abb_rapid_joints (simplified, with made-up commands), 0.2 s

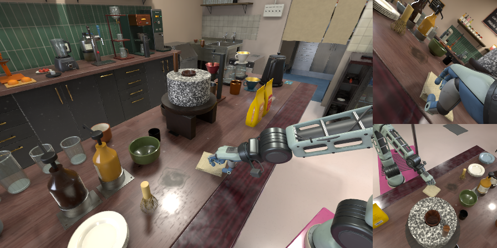R joints -12 -12 25 135 -13 4 19, 629 221 932, 23 12 -97, 83 50 26, 15, tips 14 20 90, 14 59 91, 5 37 62, -8 34 55, -18 33 50. Camera 323 547 1406, 71 -45 -54, -54 -84 -1
MoveAbsJ [-11.5,-12.1,24.7,135.1,-12.5,4.3,18.9], v10, fine, tool0;
g_MoveTo 15.3;
Set_thumb [13.9,19.7,90.3];
Set_index [14.2,58.6,91.2];
Set_middle [5.4,36.6,62.2];
Set_ring [-8.1,33.7,55.3];
Set_little [-17.9,32.6,49.9];

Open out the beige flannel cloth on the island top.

MoveAbsJ [-16.1,-11.8,20.4,136.8,-11.7,2.8,17.6], v100, fine, tool0;
g_MoveTo 15.2;
Set_thumb [13.7,19.1,90.5];
Set_index [14.2,58.7,91.2];
Set_middle [5.4,36.7,62.2];
Set_little [-18.1,33.3,50.1];
